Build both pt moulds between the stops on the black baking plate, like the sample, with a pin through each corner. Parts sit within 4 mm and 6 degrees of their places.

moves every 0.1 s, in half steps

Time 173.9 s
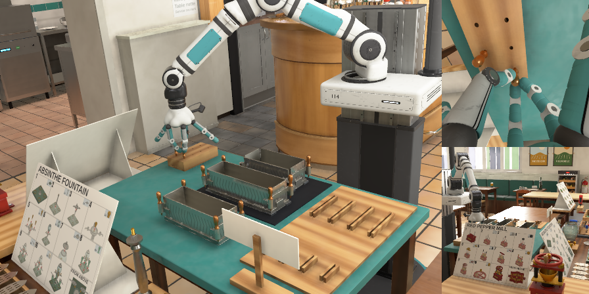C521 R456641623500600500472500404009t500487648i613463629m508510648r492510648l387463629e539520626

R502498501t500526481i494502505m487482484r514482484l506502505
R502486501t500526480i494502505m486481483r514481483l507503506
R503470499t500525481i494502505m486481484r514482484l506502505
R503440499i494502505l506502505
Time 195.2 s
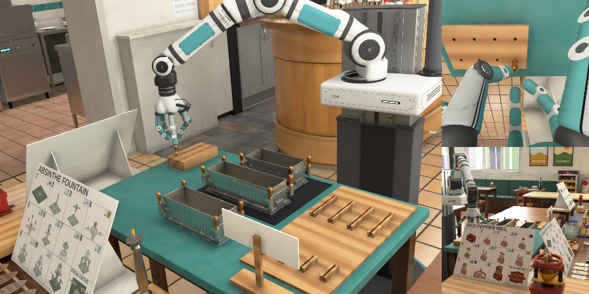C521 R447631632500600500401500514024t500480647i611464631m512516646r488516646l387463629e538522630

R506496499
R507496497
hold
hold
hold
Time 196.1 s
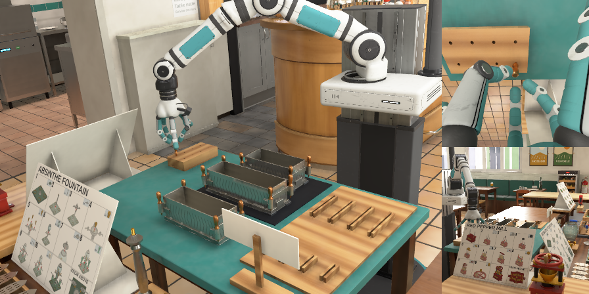C521 R448635631500600500401500515024t500480647i611464631m512516646r488516646l387463629e537524630

R504524500t500505500m497496500r503496500
R504518500t500505500
R503512499t500505500m497496500r503496500
R502506501t500505500m497496500r503496500
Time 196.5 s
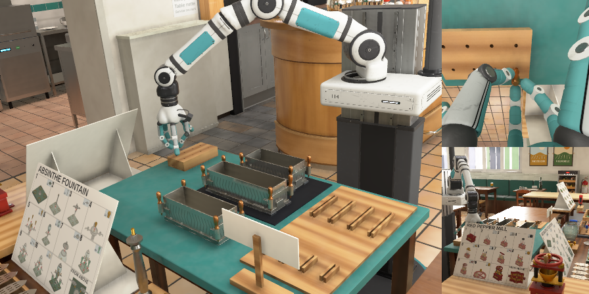C521 R448641631500600500401500515015t500485647i611464631m509512647r491513647l387463629e536526630

Rt500505500m497496500r503496500
Rt500505500m497496500r503496500
Rt500506497i501500499m497496497r503496497l501500501
Rt500515489i499501501m491488490r509488490l503501503
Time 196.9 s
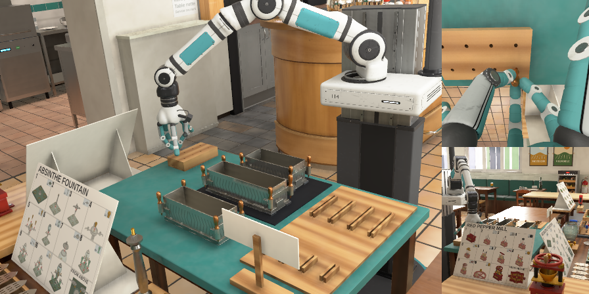C521 R448641632500600500401500515010t500488648i611464631m508510648r492511648l387463629e536526630

R503496499t500524481i496502504m486482484r513482484l506502505
R503486499t500525480i494502505m486481483r514481483l508503507
R503468499i494502505
R507438500t500524482i494502504l506502505
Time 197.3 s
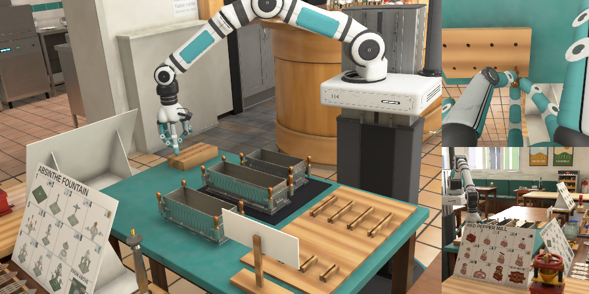C521 R448639631500600500401500515007t500490645i606466635m507509646r493510646l393465635e537525630

R514416497i495501504l506502505
R541424488500502500500i496501503l506502504
R573448477i495502503l503501502
R599472470500504500500i498501501
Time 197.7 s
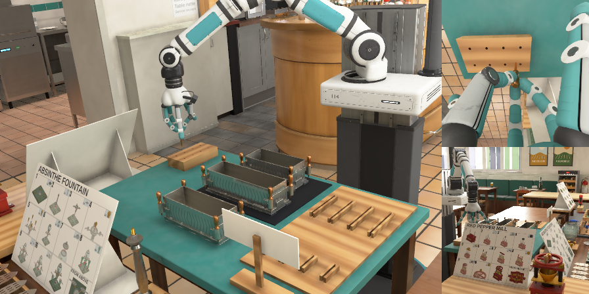C521 R457623629499600500401499516007t500490645i599468640m507509646r493510646l403468642e546511629

R614490465500506500500
R620498462499508497500i497501502m486482484
R622498463499506497500
R622498463500506500500
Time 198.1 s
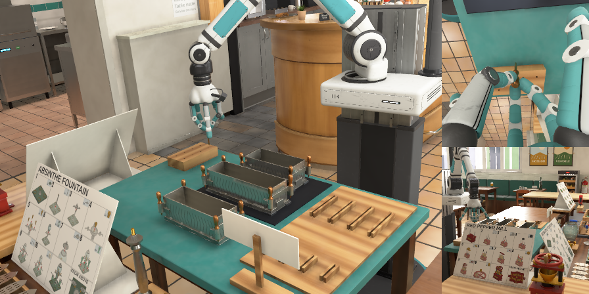C521 R482622620500600500402500521007t500490645i596469642m507509646r493510646l403469642e562496625

R622496463500506500500
R622496463499506497500
R619498464499506497500
R606500467498506499500
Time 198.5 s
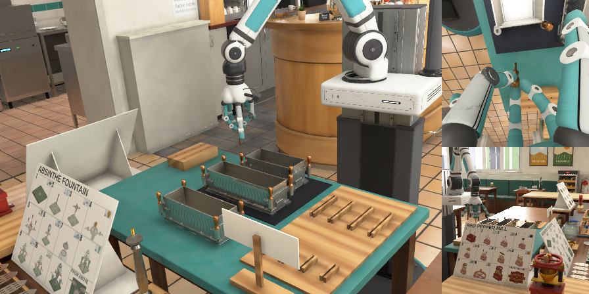C521 R509622612499600500403499526007t500490645i595470643m507509646r493510646l403469642e580486623

R587498474498504499500
R552498485499502497500
R522500495
R506500499
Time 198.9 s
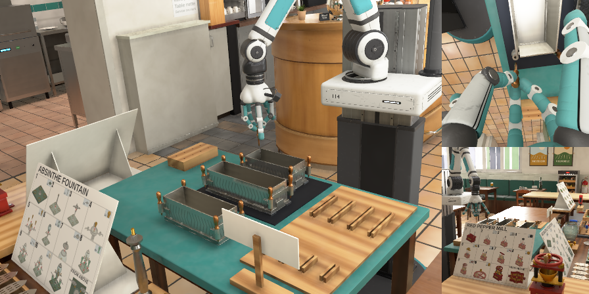C521 R522622608500600500404500528007t500490645i594470643m507509646r493510646l403469642e588483623

hold
hold
hold
Rt500523483i500500499m485482484r515482484
hold
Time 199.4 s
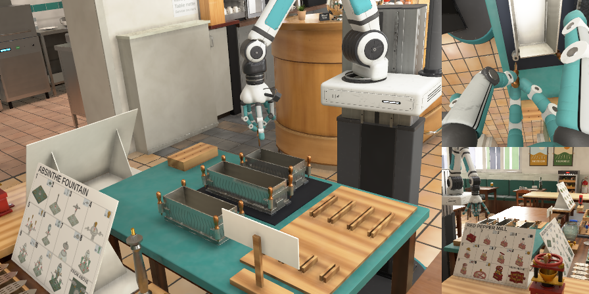C521 R522622608500600500404500527007t500490645i594470643m507509646r493510646l403469642e588483623

R498500503i499500500
Ri496501502
hold
hold
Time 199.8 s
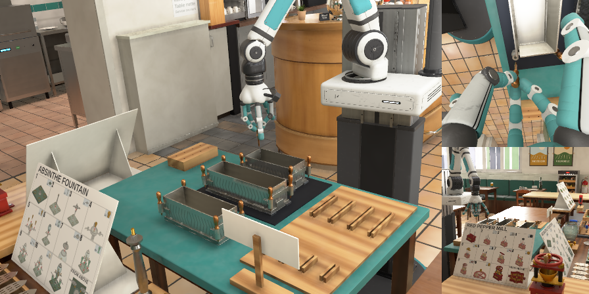C521 R522622608500600500404500527007t500490645i591471645m507509646r493510646l403469642e587484623

R500502500
R501506498503500499500
R501510498
R499510497504500498500
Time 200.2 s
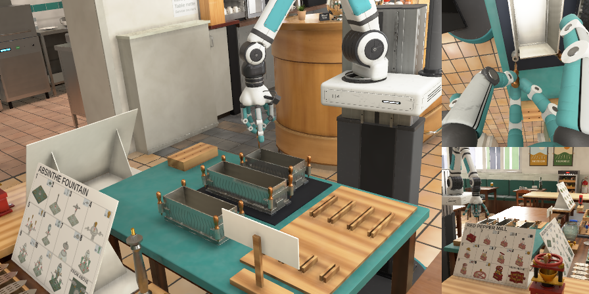C521 R522624607501600501404500528007t500490645i590471645m507509646r493510646l403469642e586484622

R498508499
R499510497504500498500
R501510498
R500508500
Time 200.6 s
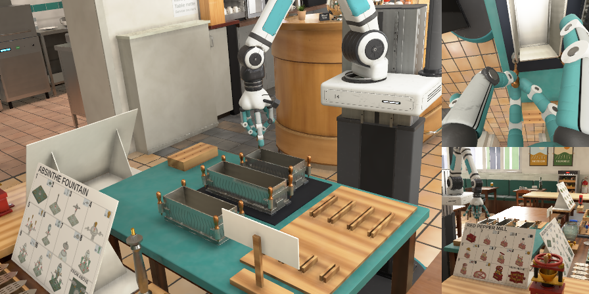C521 R521626607502600504404501528007t500490645i590471645m507509646r493510646l403469642e583485621

R501508503
R501510503
R502510501
R503510499
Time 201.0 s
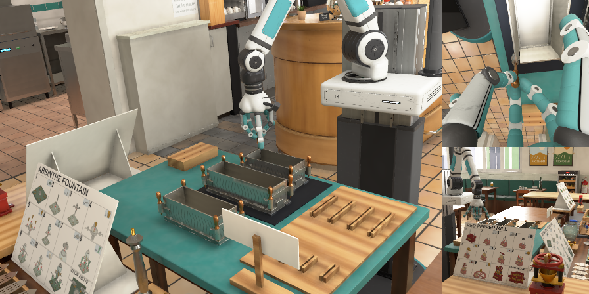C521 R521629607502600504404501528007t500490645i590471645m507509646r493510646l403469642e581486620

R504510500
R504510500
R503508502
R502508501
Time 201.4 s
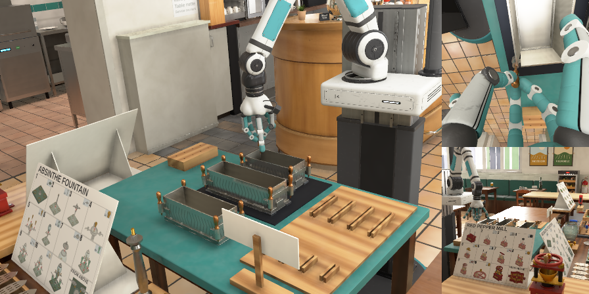C521 R522631607502600504404501528007t500490645i590471645m507509646r493510646l403469642e579487620

R502510501
R502510501499500502500
R503510502
R503510502498500503500
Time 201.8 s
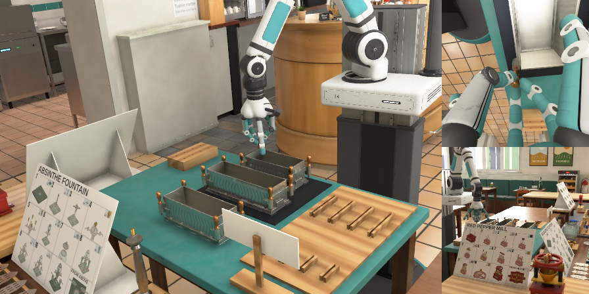C521 R522634607501600503404500528007t500490645i590471645m507509646r493510646l403468642e578488619

R502510504
R502508504497500501500
R502510501497500501500
R501510498499500502500
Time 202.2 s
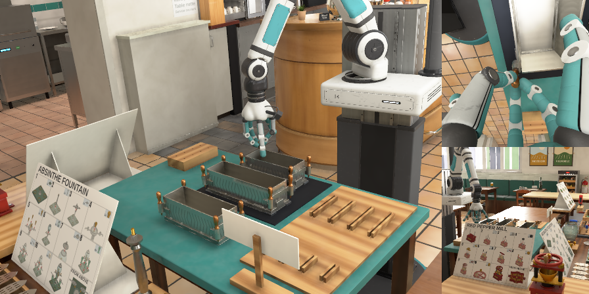C521 R522637607500600502404500528007t500490645i590471645m507509646r493510646l403468642e576488619

R501510498499500502500
R502508501
R502504501499500502500
hold
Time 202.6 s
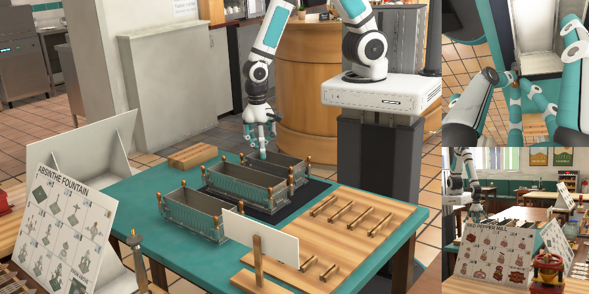C521 R522638607499600501404499528007t500490645i590471645m507509646r493510646l403468642e575489619

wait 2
Rt500512493m492490493r508490493l499500499
R502496501t500499500m500499500r500499500l499500500
Rm500501500r500501500
hold
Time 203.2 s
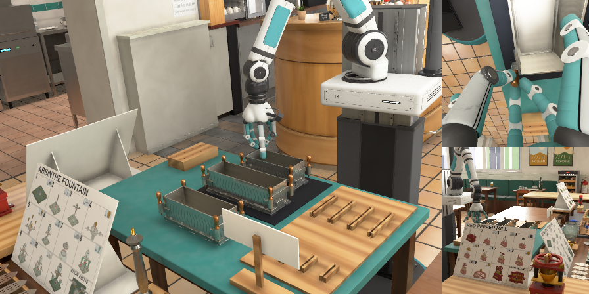C521 R522638607499600501404499528010t500488646i590471645m508510647r492510646l404469642e575489619

Rt500501499m500501499r500501499
Rt500499499i501500499
Rt500496499m502503499r498503499
hold
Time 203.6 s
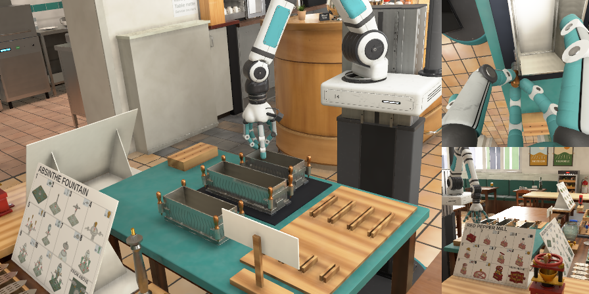C521 R522638607499600501404499528013t500486645i590471644m509512646r491512646l402468641e575489619

Ri503499499
R500494500t500499501i505498498m501501501r499501501l497499498
R500486500i508497496r500500501l494498496
R502464501t500494501i512496492m503504501r497504501l490497493
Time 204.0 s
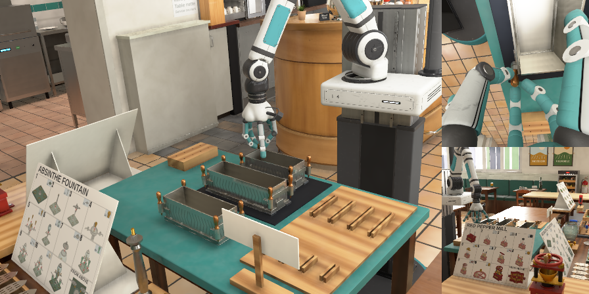C521 R522636607499600501404499528019t500483646i596469642m510514646r489515646l400468640e576488619

R501432503t500491500i512496492m505507500r495507500l492497494
R501412503t500488500i511497492m507509500r493509500
R503408502t500488500i508497493m507510500r493510500l496498496
R502424501t500488500i505498495m507510500r493510500l495498495
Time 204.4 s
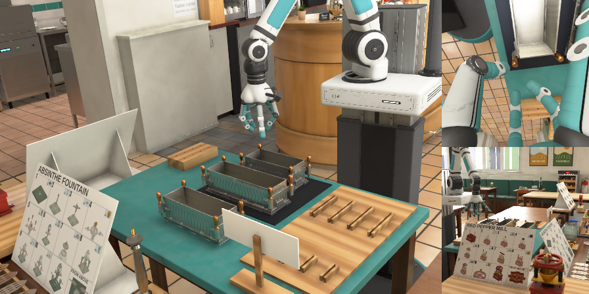C521 R522622607499600501404499528037t500473646i608465633m516521646r484521646l393465634e591482623

R500454500t500491500i503499497m506508500r494508500
R500480500i502499498l496499497
R499494502
Ri504499496
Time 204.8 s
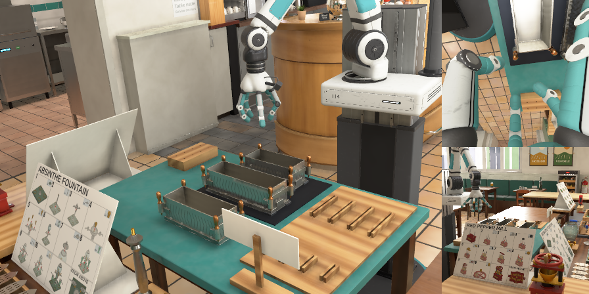C521 R522613607499600501404499528059t500462646i609464633m522530646r478530646l387463629e596481624

hold
hold
Ri503499498
hold
Ri503499497
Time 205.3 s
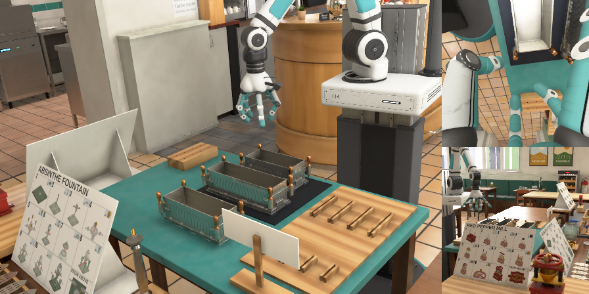C521 R522613607499600501404499528060t500462646i611464631m522530646r477531646l387463629e596481624

hold
hold
hold
hold
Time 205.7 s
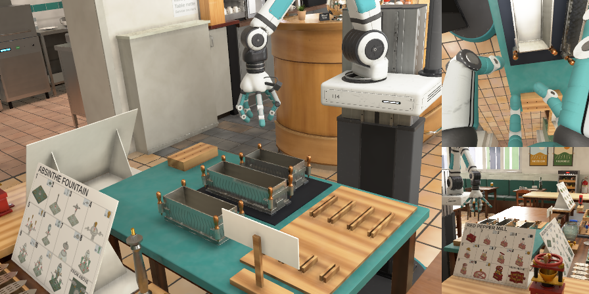C521 R522613607499600501404499528060t500462646i613463629m522530646r477531646l387463629e596481624

hold
hold
hold
hold
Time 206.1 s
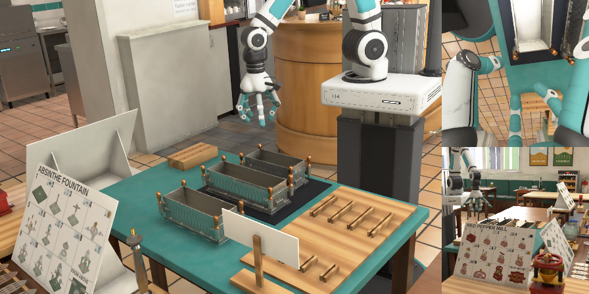C521 R522613607499600501404499528060t500462646i613463629m522530646r477531646l387463629e596481624

done
